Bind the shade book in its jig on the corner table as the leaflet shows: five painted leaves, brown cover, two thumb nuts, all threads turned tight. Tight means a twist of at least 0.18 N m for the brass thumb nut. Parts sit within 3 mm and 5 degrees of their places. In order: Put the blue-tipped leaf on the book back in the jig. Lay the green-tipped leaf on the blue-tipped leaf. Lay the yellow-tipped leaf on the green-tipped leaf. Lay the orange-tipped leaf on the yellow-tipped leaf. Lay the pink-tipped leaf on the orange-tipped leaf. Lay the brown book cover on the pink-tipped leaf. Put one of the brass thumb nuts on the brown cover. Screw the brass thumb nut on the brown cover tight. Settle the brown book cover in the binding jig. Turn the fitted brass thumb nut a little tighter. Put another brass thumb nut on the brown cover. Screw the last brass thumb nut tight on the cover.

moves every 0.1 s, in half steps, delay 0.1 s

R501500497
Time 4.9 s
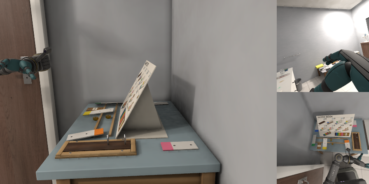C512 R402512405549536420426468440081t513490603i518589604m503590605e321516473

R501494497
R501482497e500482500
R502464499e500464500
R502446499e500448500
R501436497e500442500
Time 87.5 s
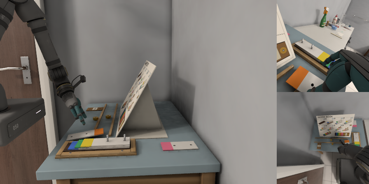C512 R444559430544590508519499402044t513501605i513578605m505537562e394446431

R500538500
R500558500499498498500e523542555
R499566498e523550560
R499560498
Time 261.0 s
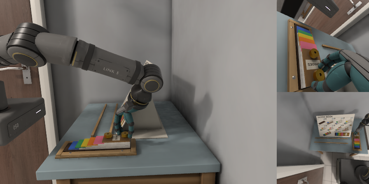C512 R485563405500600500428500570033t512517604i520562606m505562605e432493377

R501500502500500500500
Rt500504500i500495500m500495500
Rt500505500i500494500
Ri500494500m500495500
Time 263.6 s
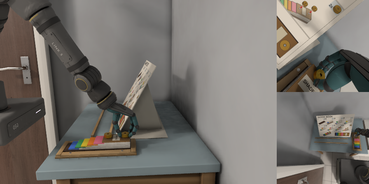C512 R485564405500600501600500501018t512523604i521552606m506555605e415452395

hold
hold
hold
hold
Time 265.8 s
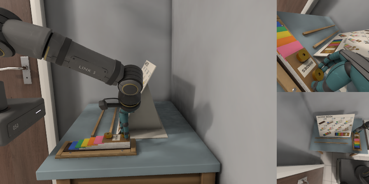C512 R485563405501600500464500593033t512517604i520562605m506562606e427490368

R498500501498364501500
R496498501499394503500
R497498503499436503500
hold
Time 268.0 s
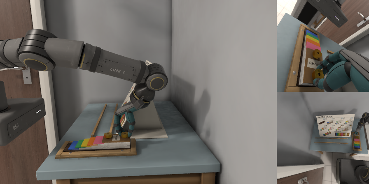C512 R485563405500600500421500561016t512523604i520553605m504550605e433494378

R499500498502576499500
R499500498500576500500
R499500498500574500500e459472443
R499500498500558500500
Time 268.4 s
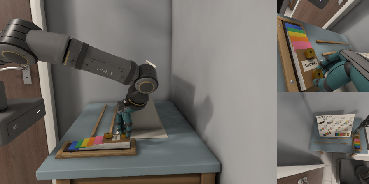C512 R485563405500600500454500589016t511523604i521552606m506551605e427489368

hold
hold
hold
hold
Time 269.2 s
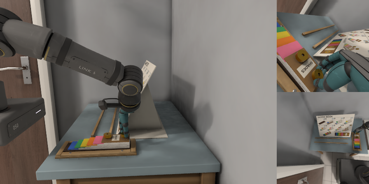C512 R485563405500600500496500600016t511523604i521552606m506551605e420484362

R500500500500558500500
Rt509526490
hold
hold
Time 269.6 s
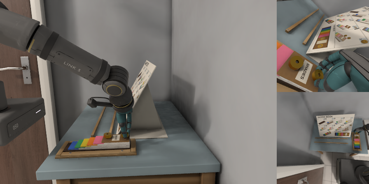C512 R485563405500600500521500598016t509523604i521551605m506551606e416479360

hold
R500500500500520500500t511526490m498487494
R500500500500540500500
R500500500500556500500
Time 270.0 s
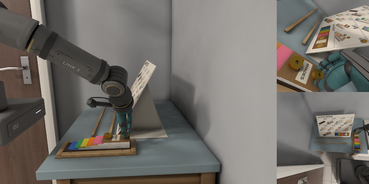C512 R485563405500600500530500596016t509523604i521551605m505551605e415477360

R502500499500556500500t512527489i496486494
R500500500500542500500
R500500500i496484493m501490495
hold
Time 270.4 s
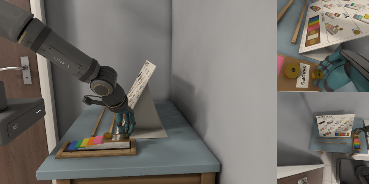C512 R485563405500600500553500585014t509524604i520553606m504549605e413472361

hold
hold
R498500501500494500500t510520493i497487495m499493496
R496500501500484500500t503507499i499495499m499498499
R497500503500456500500t500499500i500501500m500501500
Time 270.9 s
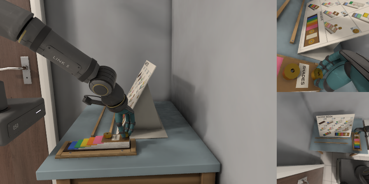C512 R485563405500600500551500586015t510524604i521553606m505550605e413472360

R499500503500430500500t500499500
R499500503500408500500t500498500i500502500m501501500
R496500501500400500500t500498500i500502500m501502500
R497498499500398500500t501496500i500506500m500507500
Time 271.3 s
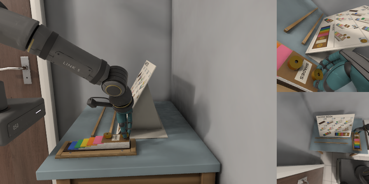C512 R485563405501600500508500600021t509520604i521555606m506552605e418482360

R497498499500404500500t502493500i499507500m500512500
R498498501501432502500t503494500m499512499
Rt502499500m500506500
Rm500501500
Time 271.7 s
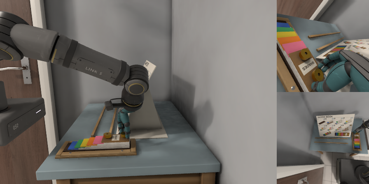C512 R485563406500600501465499594035t512515604i520562606m505564605e425488366

Ri500500499m500498500
Rm500498500
hold
R499500498
R499500496
hold
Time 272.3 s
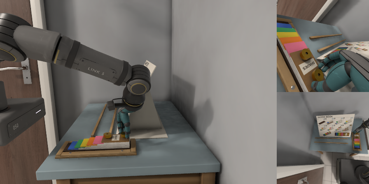C512 R484563405500600500464500593033t512517604i520562605m505562605e425489366

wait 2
Rt500502500i500498500m500498500
Rt500504500i500496500m500495500
Rt500504500
Rt500504500i500496500m500495500
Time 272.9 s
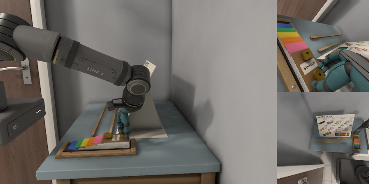C512 R484563405500600500464500593026t512519604i520559605m505558605e425489366

Rt500504500i500496500m500495500
Rt500504500
Rt500499500i500496500
Ri500496500m500501500
Rt500501500i499500500m500499500
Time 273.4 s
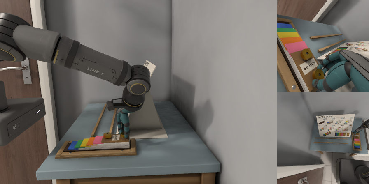C512 R484563405500600500464500593021t512521604i520555605m506554605e425489366

Rt501512497i499498499m500495498
Rt502520495i499493498m499491497
Rt502517496i499493498
R500498500499502498500t501518494i499492497m499491496
R500500500499522498500
R500500500500546500500m500491496
R500500500500564500500t501517495i499493498
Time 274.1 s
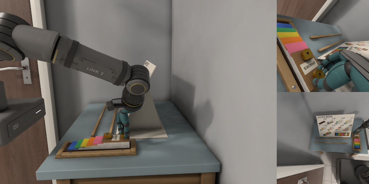C512 R484563405501600500470500595018t512523604i520554604m505554605e424487364

R500500500500568500500
R502500499500548500500t505519494i499493498m500489495
Rt507522493i498492498m499487495
Rt509525491i498492497m499486494
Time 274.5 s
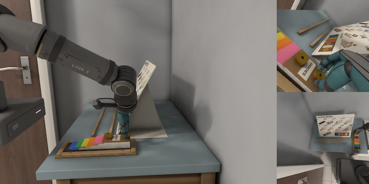C512 R484563405500600500503500600017t508524604i520552604m506555605e419482361

R500500500500502500500t509524491i498491497
R500500500
R500500500500502500500t510523491
hold
R500500500500504500500
R500500500500520500500
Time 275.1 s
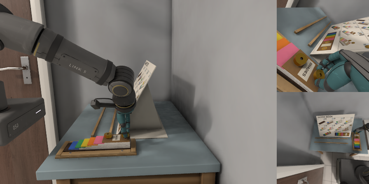C512 R484563405500600500505500600016t509525604i521552604m504554605e418482361

R500500500500536500500
R500500500500534500500
Rt511523491i497490497
hold
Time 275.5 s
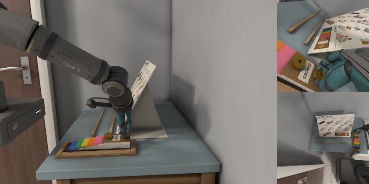C512 R484563405500600500521500598016t508525604i521552604m504554605e416479360

hold
R502500499500510500500
R502500499500516500500t512524490i497490496
R502500499500516500500
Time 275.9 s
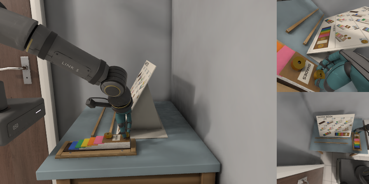C512 R484563405500600500525500597016t508525604i521552605m504554605e415478359

hold
Rt513524490m500485493
hold
hold
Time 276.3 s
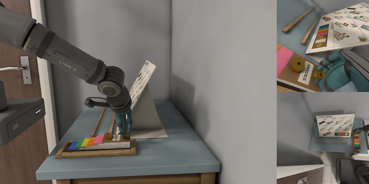C512 R484563405500600500528500596016t509525604i521552604m505554605e415477359

Rt507513496i498495498m500492497
Rt499500500i500499500m499500500
Rt499499500i500501500m500501500
Rt500499500i500502500m500501500
Rt501499500i500502500m500502500
R502500499t501498500i500502500m500503500
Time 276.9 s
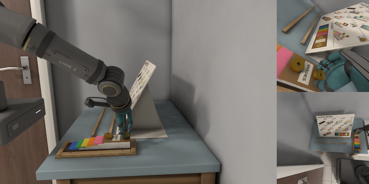C512 R484563405500600500528500596021t508522604i521555605m504556605e415477359

Rt502491500i500509500m500508500
Rt503490500i499513500m501508500
Rt503493500i499510500
Ri499504501
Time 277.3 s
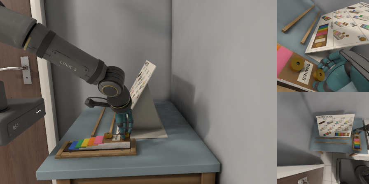C512 R485563405500600500529500596037t511515604i521564605m505564606e415477359

Rt501499501
hold
R500488500
R500468500
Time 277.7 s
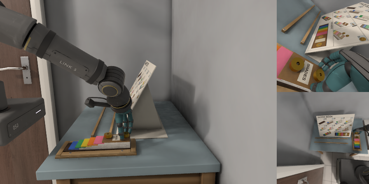C512 R485563405500600500529500596040t512513605i520566606m505565606e415477359

R494444500498498494500
R480424499497496486500
R463422499495492476500e430442484
R448430498494490468500
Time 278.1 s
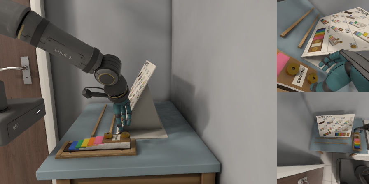C512 R482552405507600498527500596040t512513605i520566606m505565606e409469359

R442442499493488464500
R439448497492488462500
R439450497491486460500
R441450497491486460500
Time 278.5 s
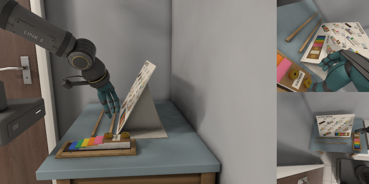C512 R473543404529596495520499598040t512513605i520566606m505565606e392461356

R445456497493488464500
R456464497494490472500
R470476499497494480500
R485486499498496490500
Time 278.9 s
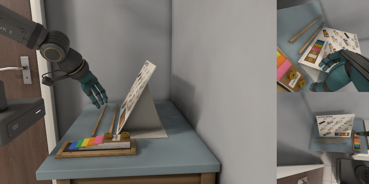C512 R465536404546588493514500599040t512513605i520566606m505565606e378459354

hold
hold
hold
hold
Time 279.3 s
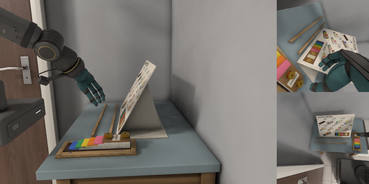C512 R465535404548588493513500599040t512513605i520566606m505565606e376459354

R500500500
hold
hold
hold
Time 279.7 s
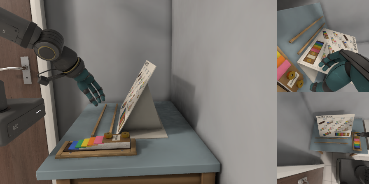C512 R464535404548588493513500599040t512513605i520566606m505565606e376459354

hold
hold
hold
hold
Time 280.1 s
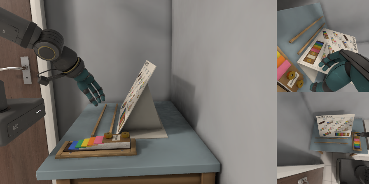C512 R464535404548588493513500599040t512513605i520566606m505565606e376459354

done
